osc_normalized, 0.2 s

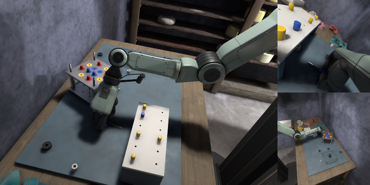R 687 200 897, -1 0 -100, 21 98 0, 11, tips 22 35 129, 23 78 131, 8 53 89, -14 48 79. Base. Camera 547 664 1493, 5 -75 -66, -98 -17 12

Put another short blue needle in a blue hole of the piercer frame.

[-0.001, 0.000, -0.035, 0.000, 0.000, 0.000, 0.80, 0.000, 0.000, 0.000, 0.000, 0.000, 0.000, 0.000, 0.000, 0.000, 0.000, 0.000, 0.000, 0.000, 0.000, 0.000]
